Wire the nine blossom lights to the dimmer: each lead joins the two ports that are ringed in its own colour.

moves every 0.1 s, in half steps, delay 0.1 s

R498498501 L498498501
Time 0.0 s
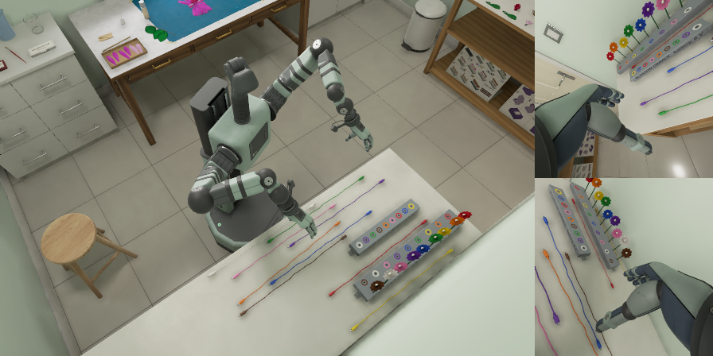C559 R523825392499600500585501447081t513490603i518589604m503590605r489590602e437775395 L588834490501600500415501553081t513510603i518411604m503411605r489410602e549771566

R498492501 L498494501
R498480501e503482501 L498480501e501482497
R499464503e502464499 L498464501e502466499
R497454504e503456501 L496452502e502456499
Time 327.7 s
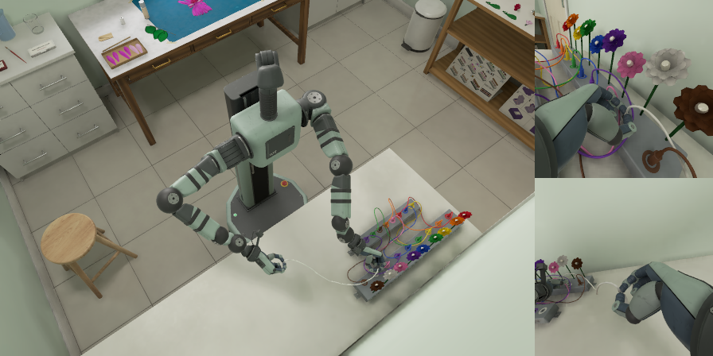C559 R507851365584549523526500403000t514530591i516544592m506537556r492535549e405792405 L600877362519548415404492474000t515470590i516456592m506462553r492464547e563817452

L498514501
L499520503
L494528505
L489536506
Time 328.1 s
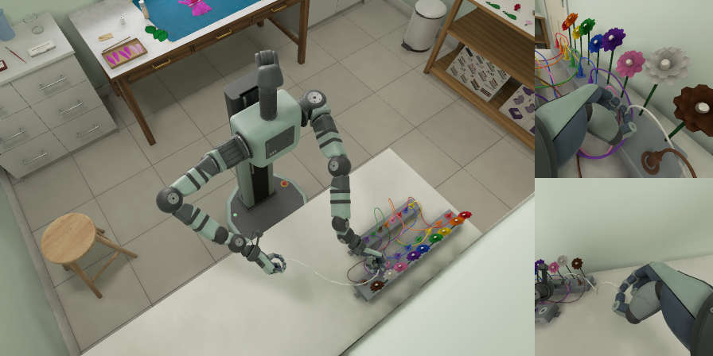C559 R507851365584549523526500403000t514530591i516544592m506537556r492535549e406792405 L600878362519548414404493474000t515470590i516456592m506462553r492464547e562818452

L489538506
L488546508
L488546508
L488544508
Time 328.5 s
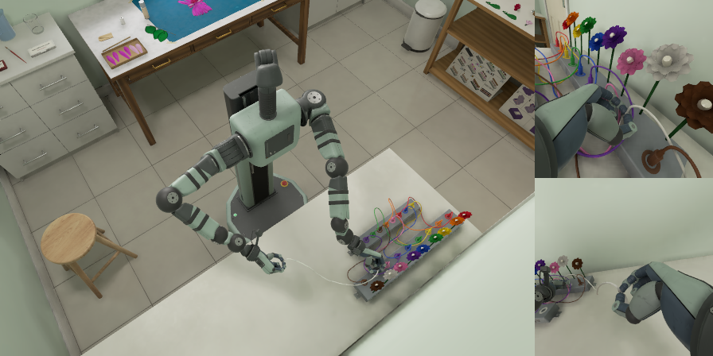C559 R506851366584549522526499403000t514530591i516544592m506537556r492535549e406792404 L600879361520546414404493474000t516470590i516456591m506462553r492464547e560822452

L491532509
L493518508
L497510506
L498502505
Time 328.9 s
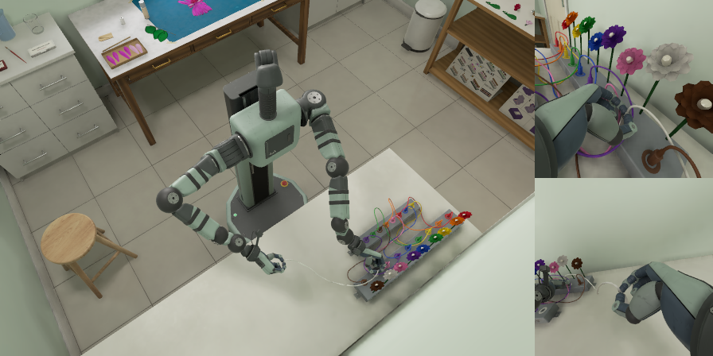C559 R507851365584549523526500403000t514530591i516544592m506537556r492535549e406792404 L600879361520548414404493474000t516470590i516456591m506462553r492464547e561820452

L498502505
hold
hold
R516498510500502500500 L500500504t500494498i501505497
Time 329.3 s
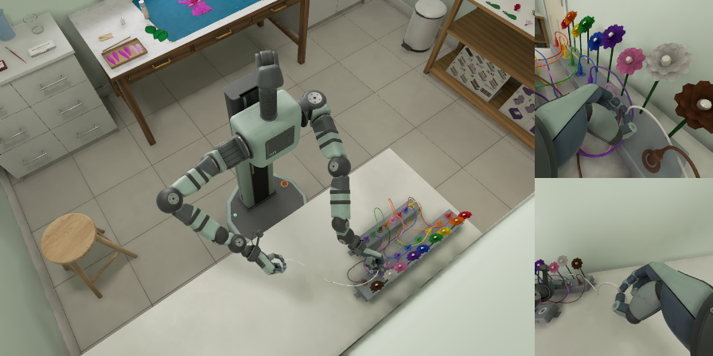C559 R507851365584549523526500403000t514530591i516544592m506537556r492535549e406792405 L600879361519549415404492474000t515470590i516456592m506462553r492464547e562819452

R536496517500506500500 Lt500499499i500498499m500501504r500501503
R556496525501508502500 L499496507t500506500i499490499m500500505r500502507
R569496534503510501500 L498492513t499508502i498488500m500501507r500501506
R578494538502510499500 L497482520t499508500i498490500m500500506r500500505
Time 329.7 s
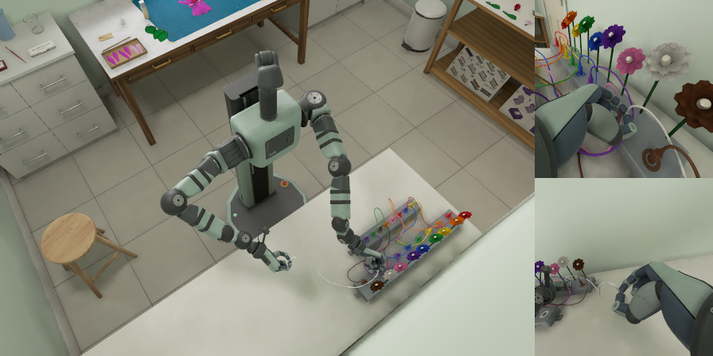C559 R514851368585550520523500403000t514530591i516544592m506537556r492535549e412789401 L600879362519549415404492474001t515471590i516453591m506463556r492466550e563818452

R581494539502510499500 L493474531t500504500r500500503
R582494541502512499500 L490456541
R584496540502512499500 L486440548
R583496538503512501500 L485430549500502500500
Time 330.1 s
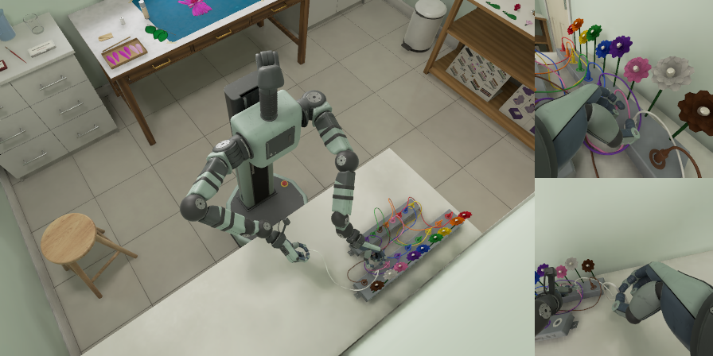C559 R532850376586549514514502401000t514530591i516544592m506537556r492535549e432784393 L598873368518549415404492475012t514478591i514443591m506463562r492466556e569808453

R583494538503512501500 L490430550500504500500
R583494538502512499500 L508444554499512498500
R583496538503512501500 L527466560499520498500e571448558
R583494538503514501500 L546486566501528497500e578448577
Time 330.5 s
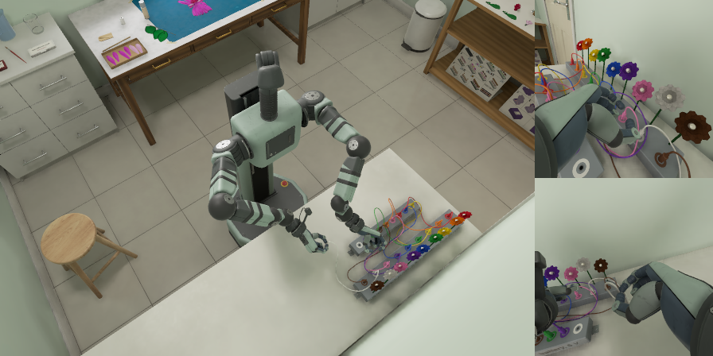C559 R550850384587549507506504400000t514530591i516544592m506537556r492535549e457779392 L597859378515548414402493479013t515478591i514443591m506463562r492466556e579793460

R581494539504514500500 L557498570501534497500e571446585
R577498536504512500500 L557504572499534498500
R573502532502512499500 L557502572499534498500e554468587
R567514524500510500500 L557502570500534500500e547484582
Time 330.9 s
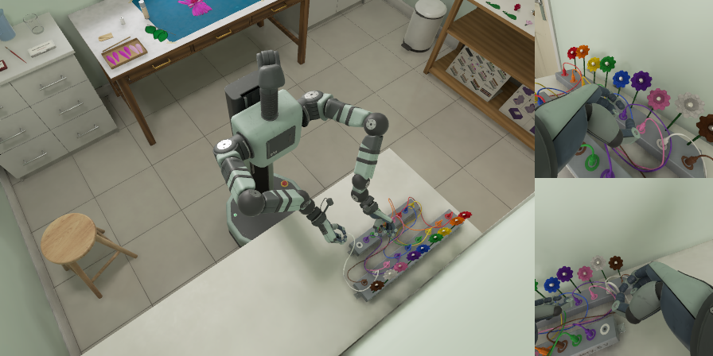C559 R569849392587549501497507400000t514530591i516544592m506537556r492535549e479782396 L608858393496548413400495502013t515478591i514443591m506463562r492466556e594781478

R559530514501508502500 L557500567499534498500e538496568
R547546505 L559498566498536496500
R535560498500502500500 L559498566498536496500
R527564495 L557500567498536496500
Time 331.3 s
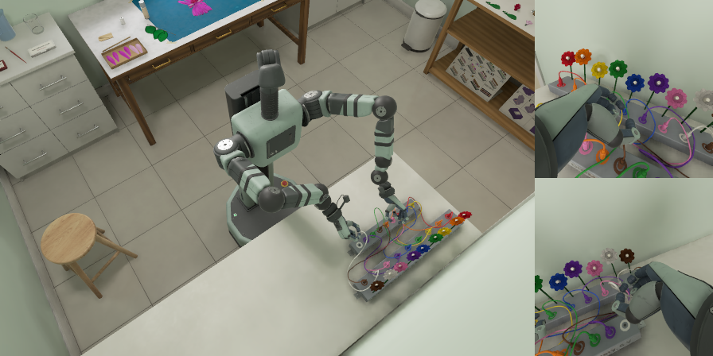C559 R583856395587549496491508401000t514530591i516544592m506537556r492535549e495790402 L621859408475549417404496527013t515478591i514443591m506463562r492466556e603779494

R523560497 L556500568498536496500
R518550500 L555500566498536496500
R511542503 L553500563499534498500
R504532503 L543500552499526498500
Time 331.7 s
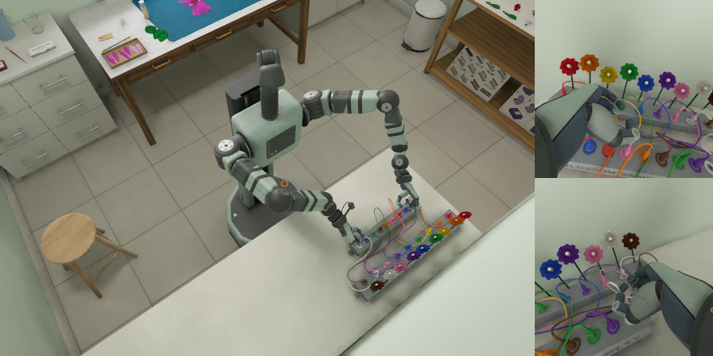C559 R589869395587549496491508401000t514530591i516544592m506537556r492535549e501799405 L634860423455549426414499552013t515478591i514443591m506463562r492466556e609785506

R500520500 L529500539499520498500
R496508500 L513498520
R496500500 L501498506500504500500
hold
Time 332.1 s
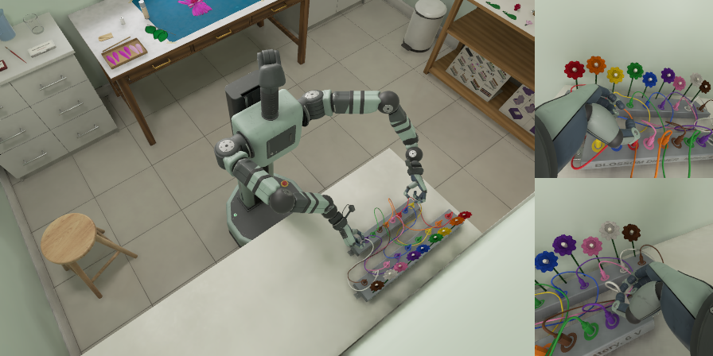C559 R590874395587549496491508401000t514530591i516544592m506537556r492535549e503802406 L642860433444550433423500564013t515478591i514443591m506463562r492466556e612792511

hold
hold
hold
L496498500
R496498500 L494498497
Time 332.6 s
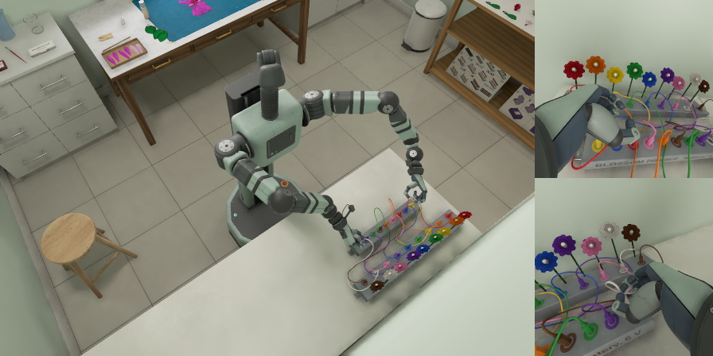C559 R590874395587549496491508401000t514530591i516544592m506537556r492535549e503802406 L642860432444550434424500565013t515478591i514443591m506463562r492466556e612793511

L494496497
hold
hold
hold
R495504503
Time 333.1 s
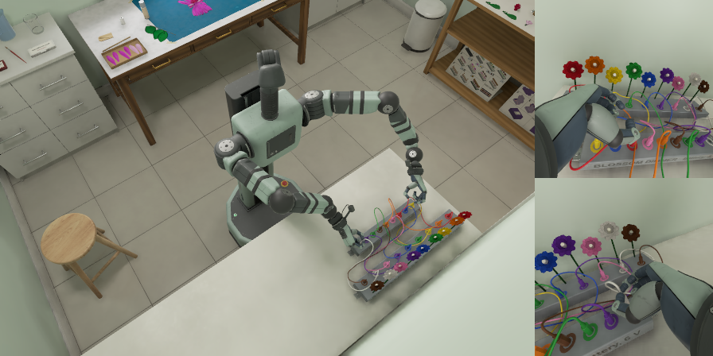C559 R589874395587549496491508401000t514530591i516544592m506537556r492535549e503802406 L641860432444550434424500565013t515478591i514443591m506463562r492466556e612793511

R492510502
R494512501
R496510500
R496506502
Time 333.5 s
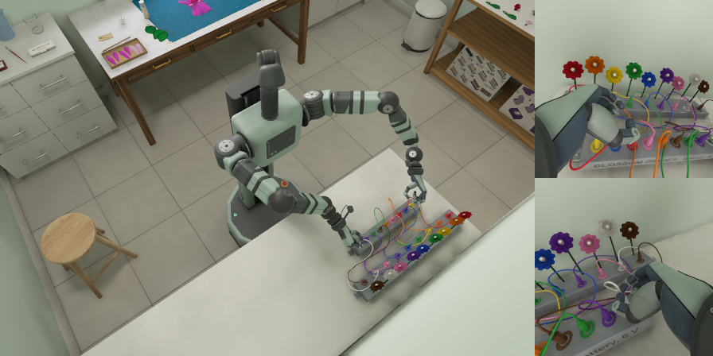C559 R589877395587549496491508401000t514530591i516544592m506537556r492535549e503803406 L641860432444550434424500565013t515478591i514443591m506463562r492466556e612792511

R496504502
R496502502
R496500502
R495500503
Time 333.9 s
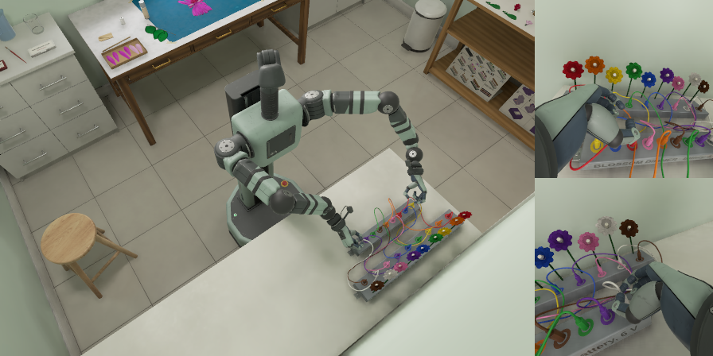C559 R589878395587549496491508401000t514530591i516544592m506537556r492535549e503804407 L641860432444550434424500565013t515478591i514443591m506463562r492466556e612792511

R493502499
R494502497
R496502497
R498504501t501505498
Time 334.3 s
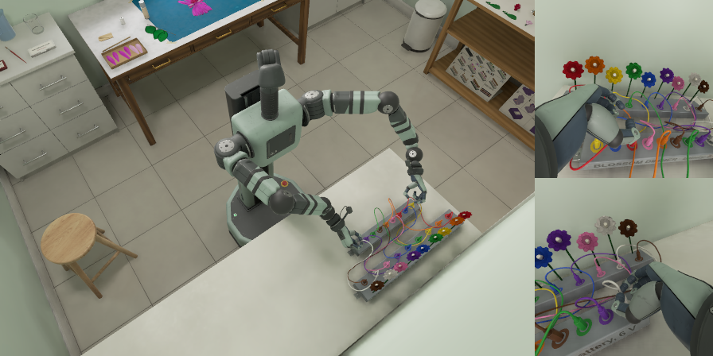C559 R588878395587549496491508401000t514530591i516544592m506537556r492535549e503804406 L641860432444550434424500565013t515478591i514443591m506463562r492466556e612793511

R497506504i501495497m500500499
R495506503t501506498i501494497r500500499
R494508501t501507497i501494496m500500498
Ri500493496m500500498r500501498
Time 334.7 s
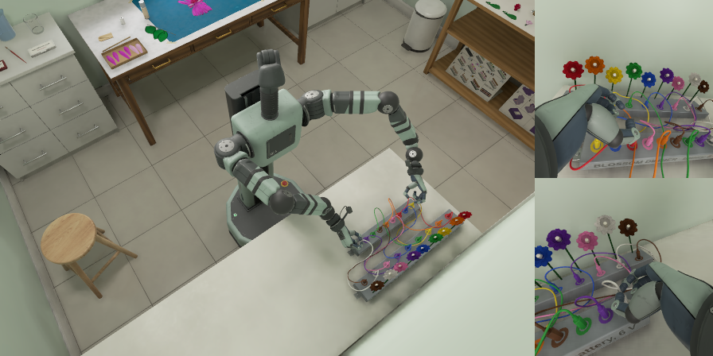C559 R588879395587549496491508401000t515530590i517543592m506537555r492535549e503805407 L641860432444550434424500565013t515478591i514443591m506463562r492466556e612793511

R496506500
hold
hold
R499502503
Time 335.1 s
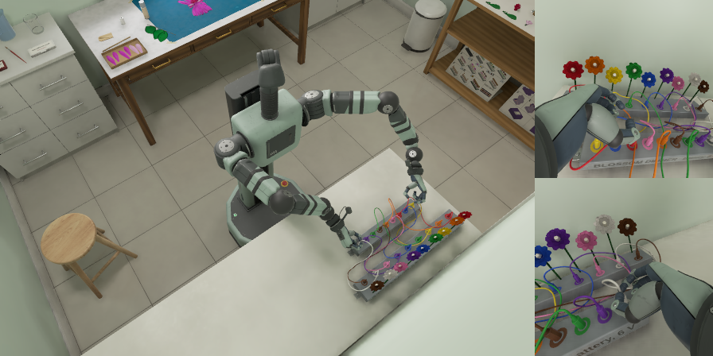C559 R588879395587549496491508401000t515530590i517543592m506537553r492536547e503805406 L641860432444550434424500565013t515478591i514443591m506463562r492466556e612793511

hold
R499510503
R497516504
R497522506
